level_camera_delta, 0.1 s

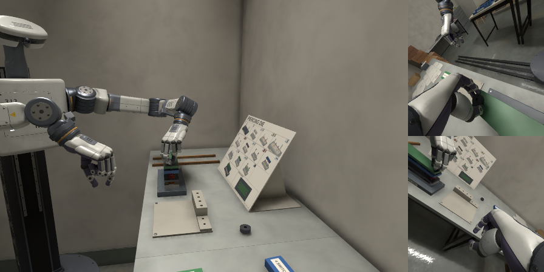R -276 269 640, 5 100 1, 99 -5 14, 8, tips 15 30 124, 15 63 125, 7 43 74, -10 40 66, -22 39 59. L -127 299 924, 0 100 -1, 40 1 92, 23, tips 16 -28 124, 23 -66 125, 5 -66 125, -10 -43 56, -22 -42 51. Base. Camera 1209, 0 22 98, 100 0 0

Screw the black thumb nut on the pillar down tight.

R500500500500500500499t500500500i500500500m500500500r500500499l500500500 L500500499501506500485t501473490i499513496m500512495r500500500l501501501 B500500500
